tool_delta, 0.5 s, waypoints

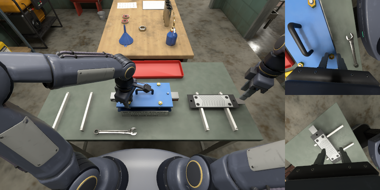R 429 437 317, 0 100 -1, -50 0 -87, 45. L -66 515 315, 0 100 0, -39 0 -92, 28. Base. Head 0 55. Camera 1453, 0 82 57, 100 0 0

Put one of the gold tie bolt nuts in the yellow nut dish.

R501500500 L500497498500500494500 B500500500
